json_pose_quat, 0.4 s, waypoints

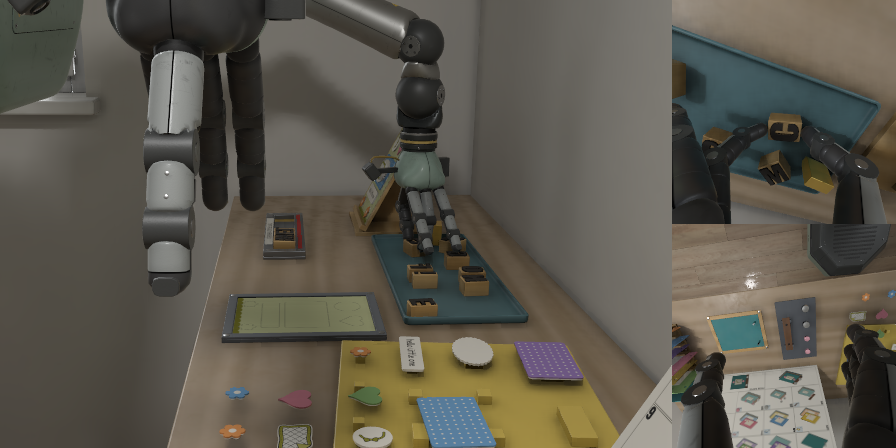R 366 -482 291, 0 0 -100, 0 100 0, 126, tips 0 -75 145, 23 74 147, 0 74 147, -23 74 147. L 582 367 32, 0 -3 -100, -31 95 -3, 37, tips 0 28 145, 23 -100 131, 0 -26 147, -23 -102 129. Base. Camera 434 -887 398, 1 96 -26, 100 -1 1
{"right": {"position": [0.366, -0.482, 0.291], "rotation": [0.001, 0.000, -1.000, -0.001], "gripper": 0.126, "thumb": [0.000, -0.075, 0.145], "index": [0.023, 0.074, 0.147], "middle": [0.000, 0.074, 0.147], "ring": [-0.023, 0.074, 0.147]}, "left": {"position": [0.582, 0.367, 0.032], "rotation": [0.003, 0.155, -0.988, 0.014], "gripper": 0.037, "thumb": [0.000, 0.028, 0.145], "index": [0.023, -0.100, 0.131], "middle": [0.000, -0.026, 0.147], "ring": [-0.023, -0.102, 0.129]}, "base": [0.000, 0.000, 0.000]}

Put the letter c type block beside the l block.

{"right": {"position": [0.365, -0.482, 0.291]}, "left": {"position": [0.582, 0.367, 0.037], "gripper": 0.018, "thumb": [0.000, 0.025, 0.144], "index": [0.023, -0.100, 0.132], "middle": [0.000, -0.019, 0.145], "ring": [-0.023, -0.098, 0.133]}}
